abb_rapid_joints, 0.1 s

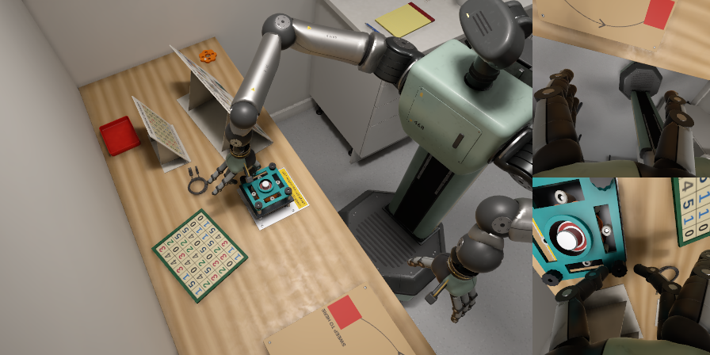R joints 112 46 -118 90 -76 13 145, 583 -334 122, 5 -1 -100, 97 -23 5, 37, tips 0 -28 145, 23 103 129, 0 26 147, -23 103 129. L joints 151 47 -132 120 -78 36 -118, 439 282 278, 0 0 -100, 0 -100 0, 126, tips 0 76 145, 23 -74 147, 0 -74 147, -23 -74 147. Torso joints 698. Base. Camera 888 263 1222, -29 -43 -86, -80 61 -4
T_ROB_R: MoveAbsJ [112.2,46.2,-118.0,90.0,-76.4,12.8,145.4], vmax, fine, tool0;
T_ROB_R: g_MoveTo 36.6;
T_ROB_R: Set_thumb [0.0,-28.1,145.2];
T_ROB_R: Set_index [23.0,103.0,128.8];
T_ROB_R: Set_middle [0.0,26.2,146.8];
T_ROB_R: Set_ring [-23.0,103.0,128.8];
T_ROB_L: MoveAbsJ [150.7,47.2,-131.8,120.0,-77.9,36.0,-118.1], vmax, fine, tool0;
T_ROB_L: g_MoveTo 126.1;
T_ROB_L: Set_thumb [0.0,75.7,144.9];
T_ROB_L: Set_index [23.0,-74.1,146.5];
T_ROB_L: Set_middle [0.0,-74.1,146.5];
T_ROB_L: Set_ring [-23.0,-74.1,146.5];
Set_torso [697.6];
Set_base [0.0,0.0,0.0];

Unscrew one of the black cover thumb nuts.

T_ROB_R: MoveAbsJ [110.9,46.2,-116.2,89.7,-77.9,11.6,157.2], vmax, fine, tool0;
T_ROB_R: Set_thumb [0.0,-27.9,145.2];
T_ROB_R: Set_index [23.0,103.0,128.9];
T_ROB_R: Set_middle [0.0,26.7,146.5];
T_ROB_R: Set_ring [-23.0,103.0,128.9];
